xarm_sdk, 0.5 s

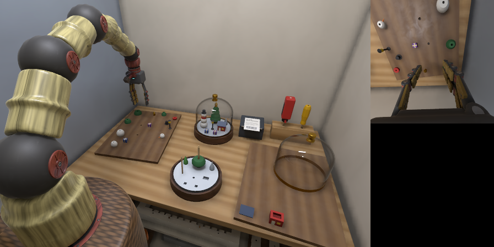R 799 173 141, 5 -1 -100, 6 100 -1, 62. Base. Camera -164 -379 668, 81 24 -54, 27 -96 -3
arm.set_servo_cartesian([799.3, 172.9, 140.8, -179.6, 3.1, 176.5])
arm.set_gripper_position(401)
base.move(0.0, 0.0, 0.0)

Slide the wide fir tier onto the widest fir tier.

arm.set_servo_cartesian([855.9, 242.7, 81.5, -179.8, 4.4, 186.5])
